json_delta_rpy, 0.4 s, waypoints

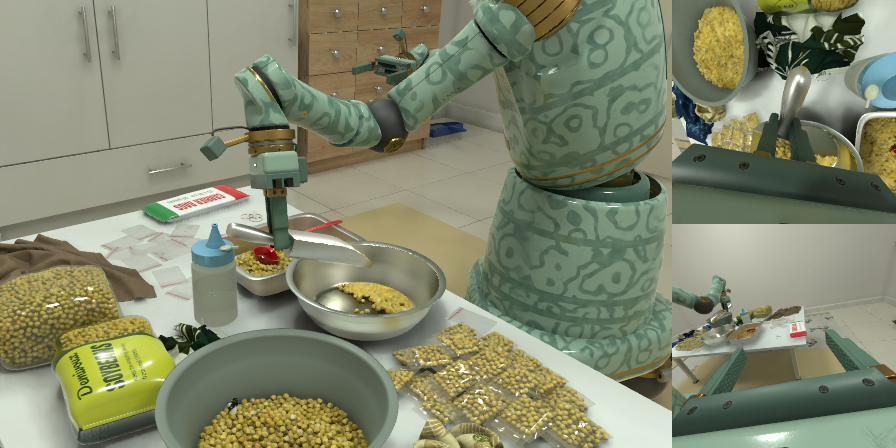R 470 -428 243, 59 80 -7, 81 -59 2, 110. L 547 498 176, -14 30 -94, 39 -86 -33, 17. Camera 393 1298 559, 9 -91 -40, -99 -11 3

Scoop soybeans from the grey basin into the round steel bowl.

{"right": {"position": {"x": -0.4, "y": 0.0, "z": 0.0}, "rotation": {"roll": 0.0, "pitch": -0.1, "yaw": 0.0}}, "left": {"position": {"x": -24.8, "y": -45.4, "z": 5.9}, "rotation": {"roll": 8.3, "pitch": -10.5, "yaw": 11.0}, "grip": 0.00}}
